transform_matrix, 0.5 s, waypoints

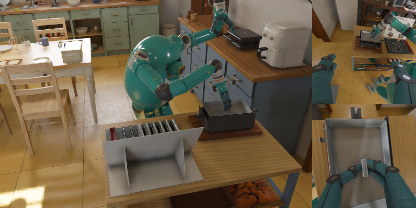R 567 -121 147, 35 7 -94, 66 -73 19, 6, tips 0 -12 145, 12 11 146, -12 11 147. L 327 275 430, 49 -58 -65, -69 -72 12, 126, tips 0 75 145, 12 -74 147, -12 -74 147. Base. Camera 1082 -1387 940, -54 67 -51, 79 61 -3
right matrix: 0.668 0.658 0.347 0.567 0.682 -0.728 0.066 -0.121 0.296 0.193 -0.935 0.147; gripper: 0.006; thumb: 0.000 -0.012 0.145; index: 0.012 0.011 0.146; middle: -0.012 0.011 0.147
left matrix: 0.536 -0.686 0.492 0.327 -0.384 -0.717 -0.581 0.275 0.751 0.122 -0.648 0.430; gripper: 0.126; thumb: 0.000 0.075 0.145; index: 0.012 -0.074 0.147; middle: -0.012 -0.074 0.147
base: 0.000 0.000 0.000

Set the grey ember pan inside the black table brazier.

right matrix: 0.667 0.659 0.348 0.566 0.683 -0.727 0.069 -0.121 0.298 0.192 -0.935 0.085; gripper: 0.000; thumb: 0.000 0.015 0.128; index: 0.012 -0.011 0.135; middle: -0.012 -0.013 0.135
left matrix: 0.536 -0.686 0.492 0.327 -0.384 -0.717 -0.581 0.275 0.752 0.122 -0.648 0.430
